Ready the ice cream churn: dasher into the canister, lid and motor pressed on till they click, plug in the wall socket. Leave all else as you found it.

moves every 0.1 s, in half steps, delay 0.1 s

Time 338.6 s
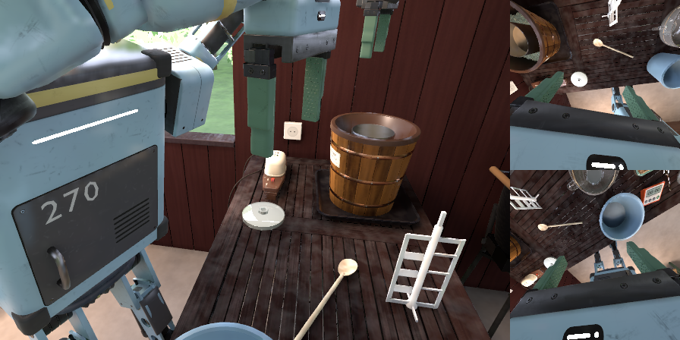C527 R508533328500600500450500413110e452511286 L559524419501600499449500414110e497490460

hold
hold
hold
hold
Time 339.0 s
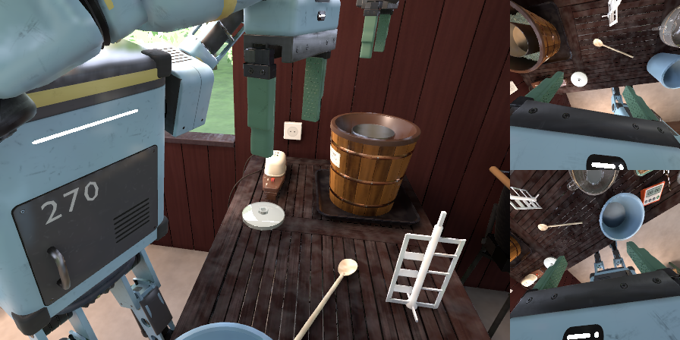C527 R508533328500600500450500413110e452511286 L559524419501600499449500414110e497490460

hold
hold
hold
hold
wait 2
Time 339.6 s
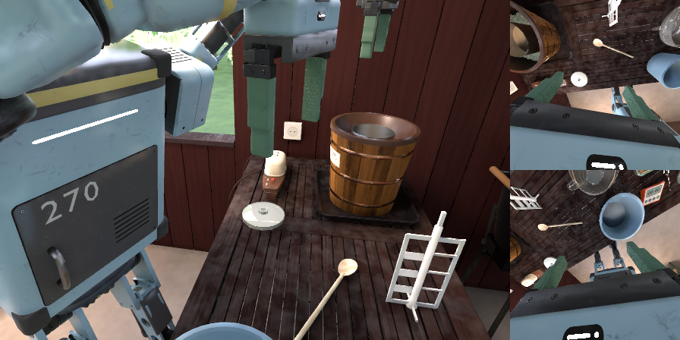C527 R508533328500600500450500413110e452511286 L559524419501600499449500414110e497490460

hold
hold
L508518491498498499496
L519538481499498497488
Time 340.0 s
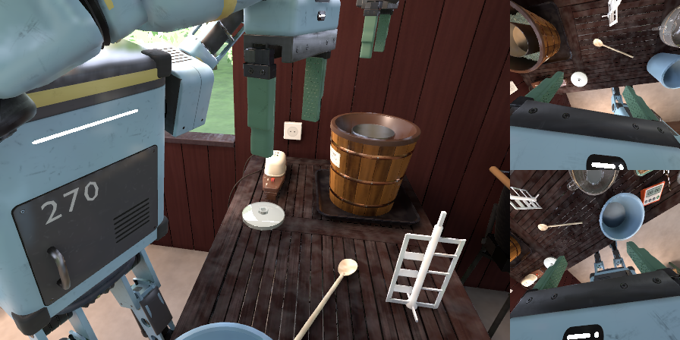C527 R508533328500600500450500413110e452511286 L559524419501600499450500414109e497490460

L530558472499496494500
L538570463497494493491
L541578458497494493500
L542582456495494492492
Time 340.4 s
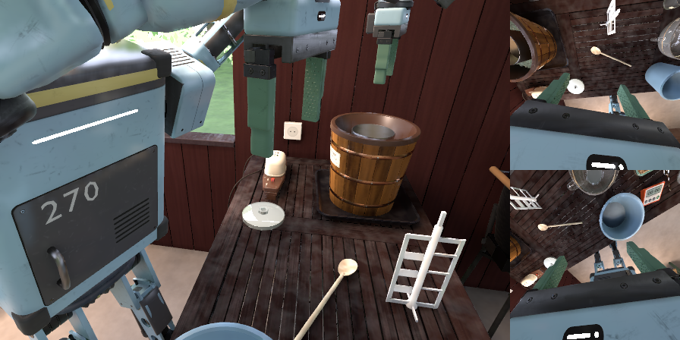C527 R508533328500600500450500413110e452511286 L567540411505600498453500412089e503494457

L542584456495494492500
L542584456496494491491
L544584457496494491500
L544584457495494492491e541540474
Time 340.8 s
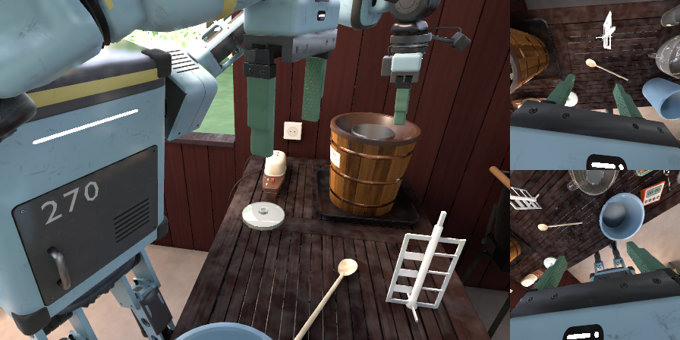C527 R508533328500600500450500413110e452511286 L575556402511599496457501410072e508498453

L544584457495494492500e540542471
L544584457496494491492e538540467
Re501504498 L544582454496494491500e536544462
L542582456495494492492e539556465
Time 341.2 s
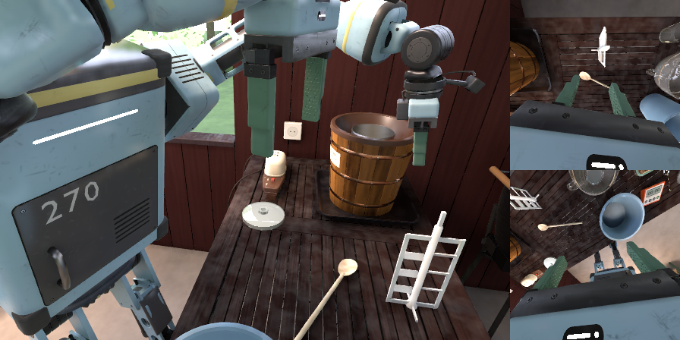C527 R508533328500600500450500414110e452512286 L586577392517598494462501408055e519509444

L540576459495494492500e533552464
L537570464497494493497
L530552472497496493500
L519542481499498494500
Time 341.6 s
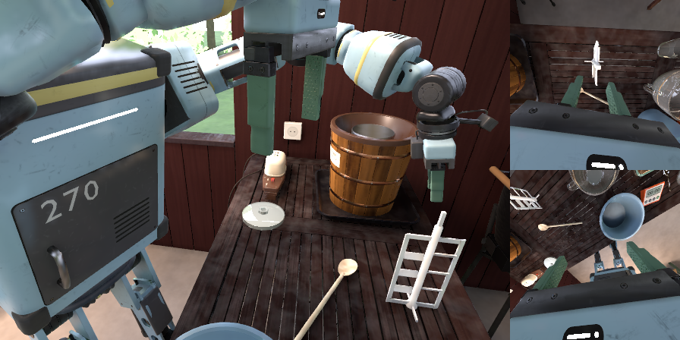C527 R508533328500600500450500413110e451511286 L593590384521597492465500406044e523517437

L511518490
L502504497
hold
hold
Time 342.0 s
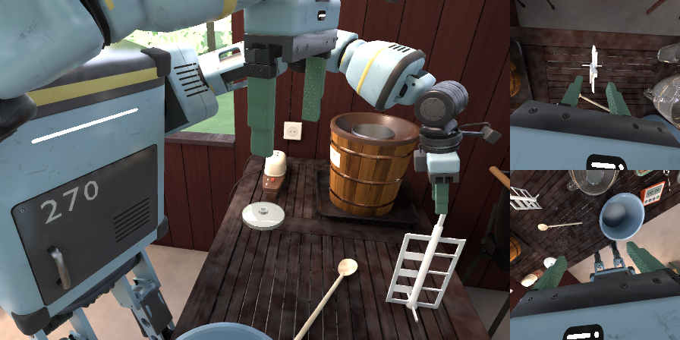C527 R508533328500600500450500413110e452511286 L595594383523597492466500406044e525520434

hold
hold
hold
hold
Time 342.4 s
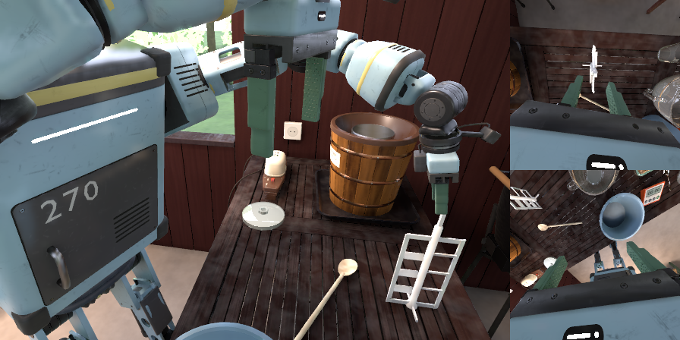C527 R508533328500600500450500413110e452511286 L595594383523597492466500406044e525520434

hold
hold
hold
hold
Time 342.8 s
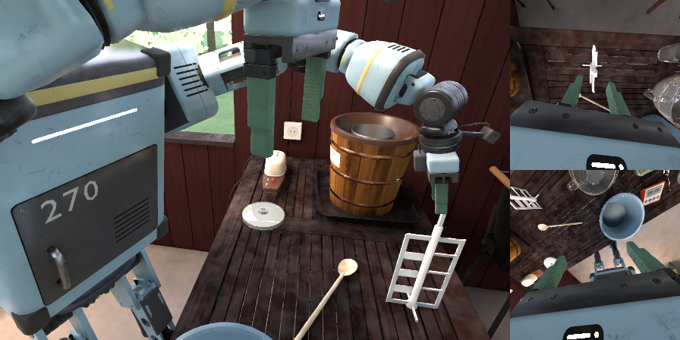C527 R508533328500600500450500413110e452511286 L595594383523597492466500406044e525520434

hold
hold
hold
hold
